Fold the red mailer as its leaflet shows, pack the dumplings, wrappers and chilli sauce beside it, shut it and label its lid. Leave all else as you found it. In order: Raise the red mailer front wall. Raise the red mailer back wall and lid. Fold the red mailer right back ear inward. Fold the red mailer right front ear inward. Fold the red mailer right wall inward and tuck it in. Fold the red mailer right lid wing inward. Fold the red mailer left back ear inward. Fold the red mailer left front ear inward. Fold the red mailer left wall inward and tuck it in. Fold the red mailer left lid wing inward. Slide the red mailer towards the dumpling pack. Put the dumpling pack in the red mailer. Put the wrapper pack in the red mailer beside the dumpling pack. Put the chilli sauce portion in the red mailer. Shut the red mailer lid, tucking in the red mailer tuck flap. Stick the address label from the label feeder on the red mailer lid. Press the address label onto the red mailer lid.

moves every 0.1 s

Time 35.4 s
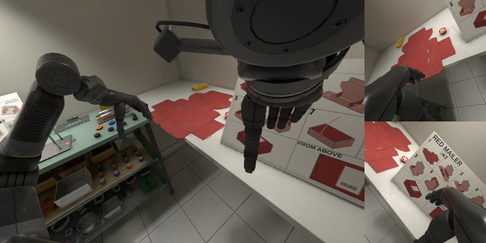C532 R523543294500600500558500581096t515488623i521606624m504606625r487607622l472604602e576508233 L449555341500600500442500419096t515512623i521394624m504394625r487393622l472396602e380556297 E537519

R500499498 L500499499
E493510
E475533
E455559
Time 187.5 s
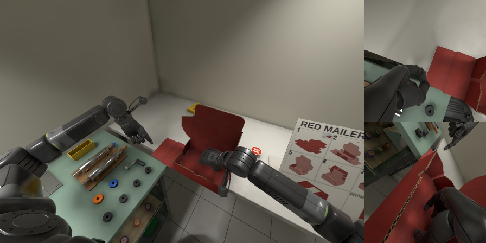C541 R526639334519593530415500552028t515517624i515577625m506543574r490540566l478539559e596601258 L456620349549570448519433428000t532422594i528390621m506460564r490463559l478463554e385582298 E522538

Rt508505500 L503500502489483508500
L503500502490484507500
L502500502493490505500
L501500501
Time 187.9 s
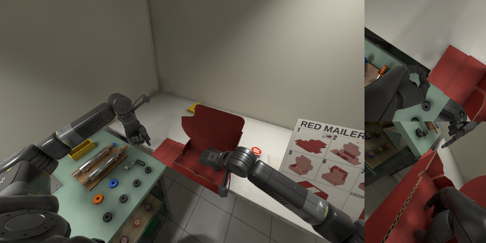C541 R525639334519593530415500552028t515517624i515577625m506543574r490540566l478539559e596601258 L457620349553568449538427443000t532422594i528390621m506460564r490463559l478463554e389584301 E522538

hold
Ri500503500 L501500500500500500500
hold
Lt500502502
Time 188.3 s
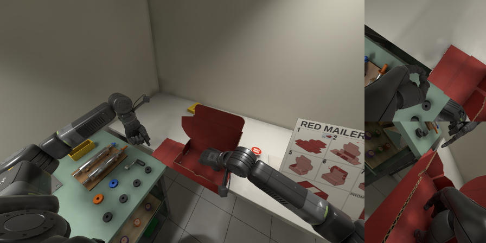C541 R526639334519593530415500552029t515517624i515577625m506543574r490540566l478539559e596601258 L457620349553568449539427444000t532422594i528390621m506460564r490463559l478463554e389584302 E522538

Ri500503500 Lt499516515i496501501m500500501
Rt508504499 Lt493547531i491502502m500499505r500499501l501500501
Lt488573527i491503502m501499506r500498505l501499503
Rt508504500 Lt487564514i492504502m501498507
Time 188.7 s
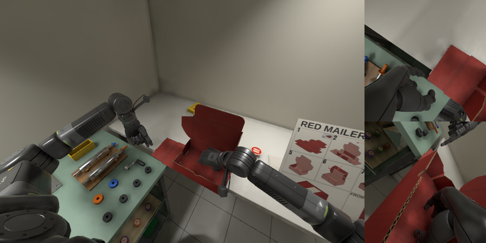C541 R525639334519593530415500552029t515516624i515578625m506543574r490540566l478539559e596601258 L457620349553568449539427444026t527466625i520392623m506459568r490462561l478462555e389584301 E522538

Lt489545499i495503501m500498505r500500503l500499504
Lt493522495m500498504r500500502
Ll501500501
Lr500499501l501499501
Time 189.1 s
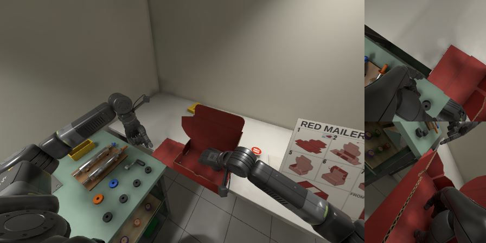C541 R526639334519593530415500552029t515516624i515578625m506543574r490540566l478539559e596601258 L457620349553568449539427443070t515510623i515395624m506457574r490461565l478461559e389584301 E522538

Ri501502501 L502507502t500502500r500499501
L502520505r500499501
L502530505
L501532505
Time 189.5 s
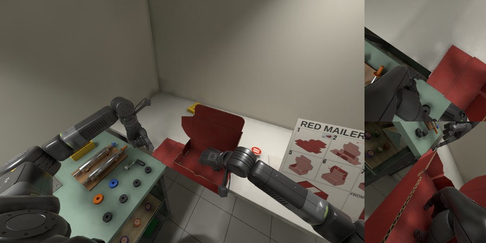C541 R525639334518593531415500552029t515516624i515577626m506543574r490540566l478539559e596601258 L457626350553568449539427444072t515512623i515395624m506457574r490460566l479461560e390586301 E522538

L501529502
L502526500
Ri500502500 L506520496
L512511493
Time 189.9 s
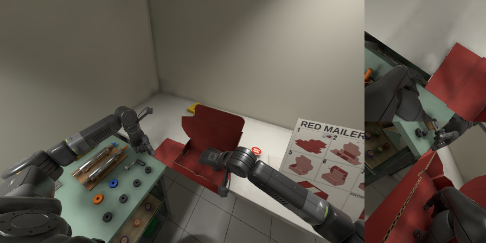C541 R525639334518593531415500552029t515516624i515577626m506543574r490540566l478539559e596601258 L457636350553567449538427444072t515512623i515395624m506457574r490460566l479461560e391590300 E522538

L516504491
L518500490
L514496492
Rt507504501 L509490496501501499500
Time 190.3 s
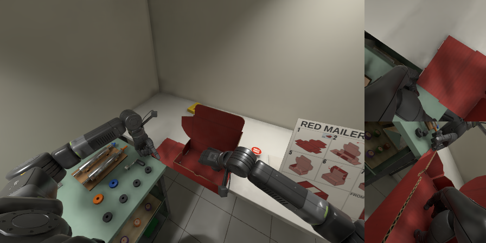C541 R526639334519593530415500552029t515516624i515577625m506543574r490540566l478539559e596601258 L463637346553568449539427444073t515512623i515393623m506457574r490460566l479461560e392592300 E522538

L505484498502503498500
L504482498502504497500
Rt507505500 L505479497504506496500i502504502
L506476495506509495500
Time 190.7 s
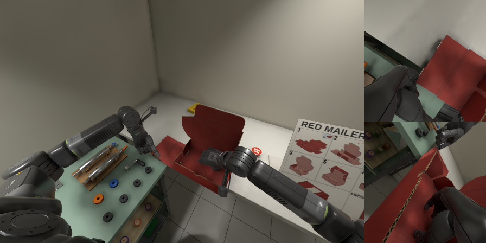C541 R526639334519593530415501552030t515516625i515578625m506543574r490540566l478539559e597601258 L464631346553568450535428439073t515512623i514392623m506457574r490460566l479461560e391589300 E522538

L506473494508512494500i502505502
L505473494509513493500i502504502
L505478495508510494500
L503488498
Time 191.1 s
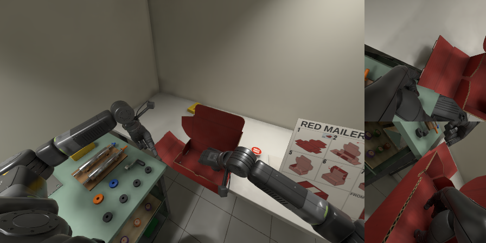C541 R526639334519593530415500552029t515517625i515578625m506543574r490540566l478539559e596601258 L465621343551570450520434427071t515512623i516396624m506457574r490460566l479461560e386585298 E522538

L502495500501502499500
L501499501
Ri500500501 Li500498499
Rt506504499
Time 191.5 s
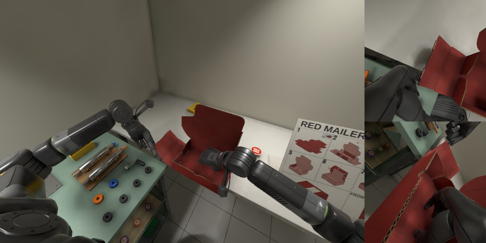C541 R525639334519593530415500552029t515517625i515578626m506543574r490540566l478539559e596601258 L465620343551570450518435427070t515512623i516397625m506457574r490460566l479461560e386585298 E522538

Li500497499
Li500496499
Rt506505500i500500499 L502500501i500495498
hold
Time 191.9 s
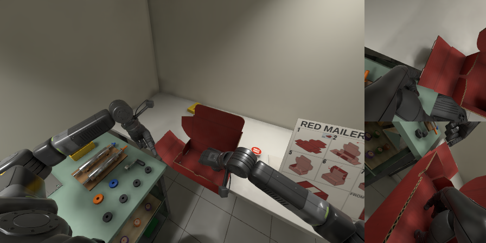C541 R525639334518593531414499552030t514516624i515578626m506543574r490540566l478539559e596601258 L465620343551570450518434427072t515512623i516394624m506457574r490460566l479461560e386585298 E522538

hold
hold
Li500501500
Li500501501
Rt507505501i501499501
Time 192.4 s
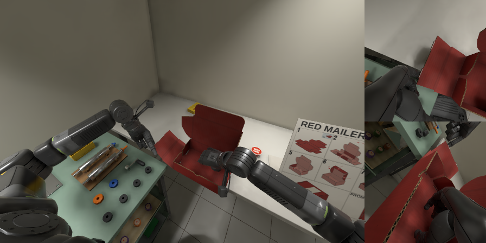C541 R525639334519593530415500552030t514516624i515578625m506543574r490540566l478539559e596601258 L465620343551570450518434427073t515512623i515392623m506457574r490460566l479461560e386585298 E522538

Lt500497501i500506502
L501498500503504499500t500499500i500504501
Ri501499500 L502495499507510496500t500497501i500507502
L503493498510515494500t500501500i500501501
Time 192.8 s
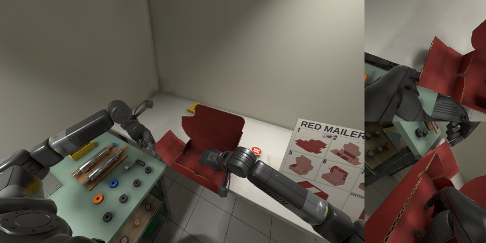C541 R525639334519593530415500552030t515516625i515578626m506543574r490540566l478539559e596601258 L465619343549571450510438422068t515510624i515398624m506457574r490460566l479461560e385584297 E522538

Rt507505500 L503493497511517492500t500499500i500504501
L503493496511517492500t500501500i500500499
L503493497512517492500t500498501i501504501
L504493497512517493500t500501500i501500500
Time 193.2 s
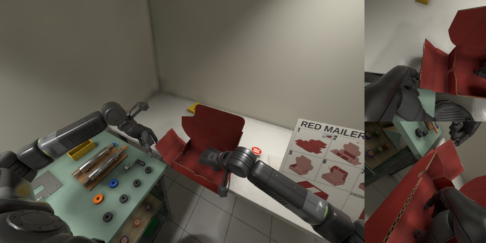C541 R526639334519593530415500552030t515516625i515578626m506543574r490540566l478539559e596601258 L466617341546574451485452414067t515510624i515400625m506457574r490460566l479461560e381581293 E522538

L504493498511517493500t500499501i501504502
Ri501498500 L503495499511517493500t500501500i501503501
Rt507505499 L503496500511517493500t500498500i501505501e495495495
L504497500511517493500t499500500i501503500e496496496
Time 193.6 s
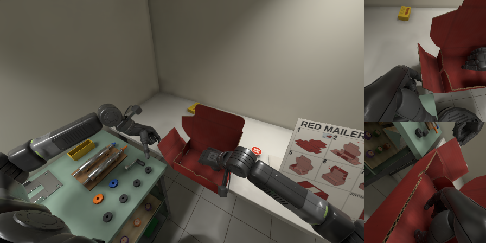C541 R525639334519593530415500552030t515516624i515578625m506543574r490540566l478539559e596601258 L466615340541577452461467414064t515510624i515404626m506457574r490460566l479461560e379579290 E522538

L505498501511517493500t500498501i500504501e499502497
L505499501511517493500t500500501i500501500
L504499501511517493500t500499500i500503501
L504500501511517493500t500501500i501501500
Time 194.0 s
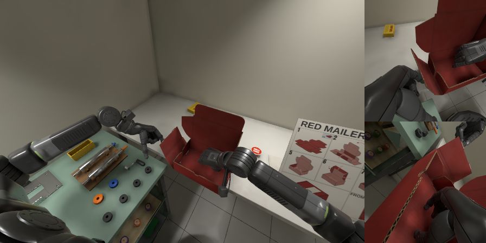C541 R525639334518593531415500552030t515516624i515578625m506543574r490540566l478539559e596601258 L467615340538581455440484421061t515508624i515407627m506457574r490460566l479461560e379581289 E522538

Rt507506500 L505500502511518493500t500499500i501502501
L505500502511518494500t501500500i501500500
Rt507507500 L505500502511518494500t500499500i501501500
L505500502511517494500i501499500
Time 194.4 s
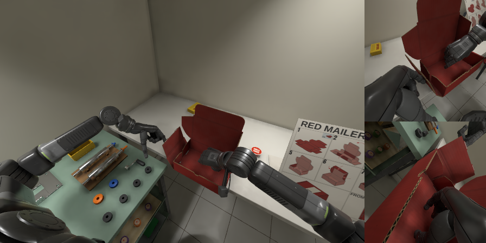C541 R525639334518593531415500552030t515516624i515578625m506543574r490540566l478539559e596601258 L469615341535584458423501437060t515508624i515408627m506457574r490460566l479461560e381586290 E522538

L506500502511518493500t499499500i500500501
Rt507507501 L506500502511518494500i500499500
L507500502511518494500i500498500
Ri501497500 L508500503511517495500i500497499
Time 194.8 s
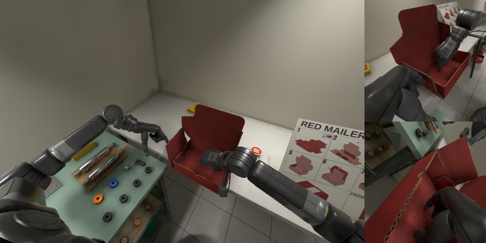C541 R526639334519593530415500552029t515516625i515577625m506543574r490540566l478539559e596601258 L470615342533587463411516458060t515507624i515408627m506457574r490460566l479461560e386592292 E522538

L510500503511518495500i501496499
L512500504511518495500i501496499
Ri500498500 L512500504511518496500t501499500i501491498
Rt506506499 L512500505511517496500t501498501i500491498
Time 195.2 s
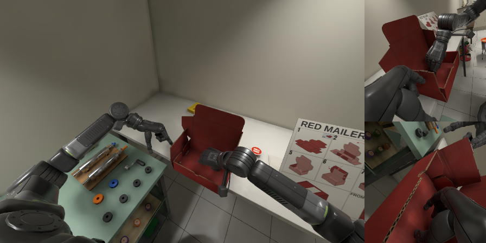C541 R525639334519593530415500552029t515516625i515577626m506543574r490540566l478539559e596601258 L474615343530590469405526483060t515506624i516406627m506457574r490460566l479461560e392597296 E522538

L512500505512517496500t500492502i499499500m500500499r500500499l500500499
L512500504511518496500t500485502i500509501m500500497r500500497l500500497
L512500504512518496500t500475501i500521502
L512501504511518496500t501474499i501524500m500500497r500500497l501500497
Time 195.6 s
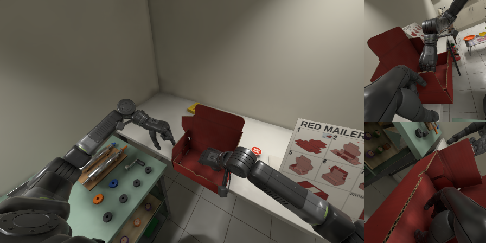C541 R525639334518593530414500552029t514516624i515577625m506543574r490540566l478539559e596601258 L478615345529593477406532511032t515486627i515420628m506457572r490460563l478461557e399599301 E522538

L512502504511517495500t501481498m500500497r500500497l501499498
L515504502510516493500t500499499i500501498m500500497r500500497l501499498
L520507499508515489500t499496499i499505497m500501503r500500502l500501503
L522510497507511487500t499501499i499500497r500500504
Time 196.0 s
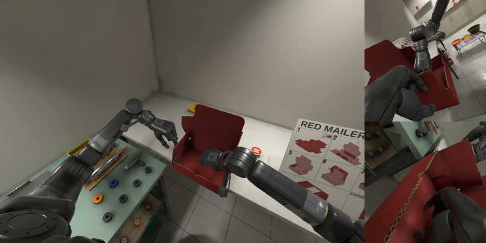C541 R525639334518593530414500552030t514516624i515577625m506543574r490540566l478539559e596601258 L484617345535592482415540534014t515474625i515434625m506457571r490460562l479461557e407602305 E522538

Rt507507500 L521512496508507487500t500502499i499497498
L518512496509504488500t500506500i499492500m500499502r500500502l500500502
L517512497510502489500t500506500i499488501r500500502
L515511497509501491500t500505500i498485502
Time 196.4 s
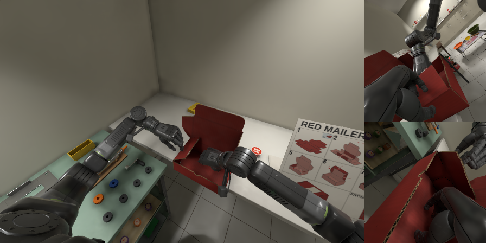C541 R525639334518593530415500552030t514516624i515577625m506543574r490540566l478539559e597601258 L491621344549587490424548544021t515480625i516431623m507457574r490460566l479461560e411608302 E522538

L514510497507500494500t500504500i498482502
L511509497505500498500t500504500i499486501
L508507498503500501500i500490500
L506506498502500503500t500505500i501492500
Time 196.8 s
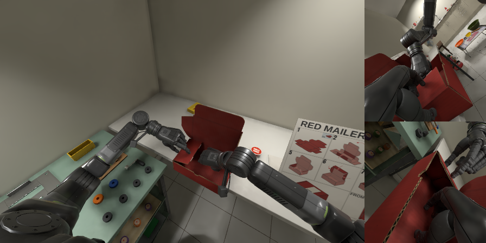C541 R525639334518593530414500552029t514516624i515577625m506543574r490540566l478539559e596601258 L494624343552585495426547548034t515484624i514414625m507457574r490460566l479461560e411611300 E522538

L506505498502500504500t500502500
L506506499503500506500i501505501
L505505499505500509500t500499500i501506501
L503505500504500508500i500506500
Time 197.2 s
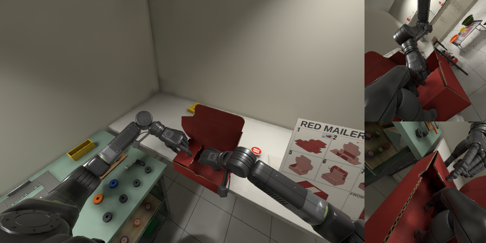C541 R525639334518593530414500552029t514516624i515577626m506543574r490540566l478539559e596601258 L496626343544590500422538550036t515486624i515414626m507457574r490460566l479461560e411610300 E522538

Ri501499499
L501501501i500505500
L501500501500500501500i500506500
Ri500499500 Lt500502500
